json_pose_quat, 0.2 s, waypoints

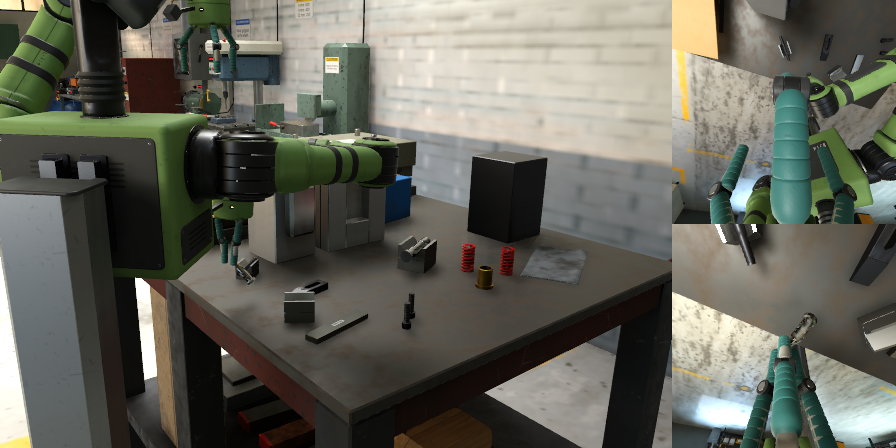R 329 -93 1107, -4 7 -100, 24 -97 -8, 12. L 411 -42 1480, 0 0 -100, 0 -100 0, 102. Camera -786 -473 1515, 95 14 -28, 14 -99 1
{"right": {"position": [0.329, -0.093, 1.107], "rotation": [0.037, -0.992, -0.120, 0.017], "gripper": 0.012}, "left": {"position": [0.411, -0.042, 1.480], "rotation": [0.000, -1.000, 0.000, 0.000], "gripper": 0.102}}

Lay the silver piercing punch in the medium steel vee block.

{"right": {"position": [0.304, -0.133, 1.102], "rotation": [-0.146, -0.983, -0.112, -0.004], "gripper": 0.000}}
